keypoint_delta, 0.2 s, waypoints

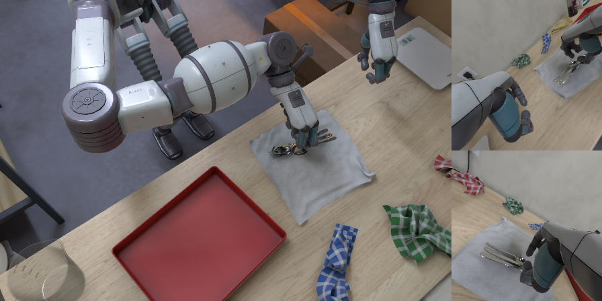R 195 895 552, 6 99 -14, 39 -15 -91, 4, tips 24 41 134, 27 75 136, 9 54 92. L 392 835 729, 0 100 -1, -28 1 96, 3, tips 24 -41 133, 27 -75 135, 9 -54 93. Base. Camera 1790, 0 87 50, 100 0 0

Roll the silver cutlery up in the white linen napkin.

R493487498498500506502499498t500500500i500500500m500500500 L500500500499500504501500496t500500500i500500500m500500499 B500500500
